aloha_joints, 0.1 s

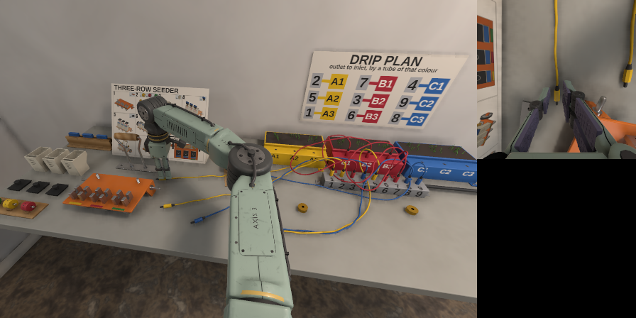R joints -2 93 -85 63 93 -93 -39, 766 370 41, -2 7 -100, -97 -24 0, 22. Torso joints 608. Base. Head 9 38. Camera 242 13 550, 78 12 -62, 16 -99 0
[-0.030, 1.626, -1.484, 1.091, 1.627, -1.619, -0.686, 0.18, 0.608, 0.000, 0.000, 0.000, 0.159, 0.665]

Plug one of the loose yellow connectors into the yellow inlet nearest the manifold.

[-0.031, 1.614, -1.514, 1.096, 1.630, -1.589, -0.683, 0.18, 0.606, 0.000, 0.000, 0.000, 0.159, 0.665]
